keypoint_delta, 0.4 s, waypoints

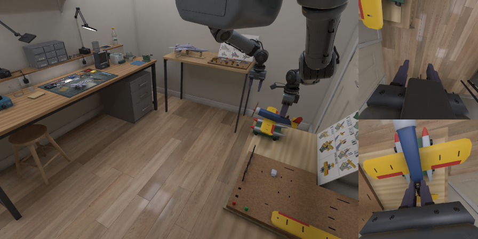R 569 560 932, -1 100 0, 48 0 88, 16. L 499 544 1214, 0 100 0, -87 0 49, 48. Base. Camera 1534, 1 55 84, 100 -1 0

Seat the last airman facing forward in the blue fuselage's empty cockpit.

R497505500507499514492499487 L499500500499501500499501500 B500500500
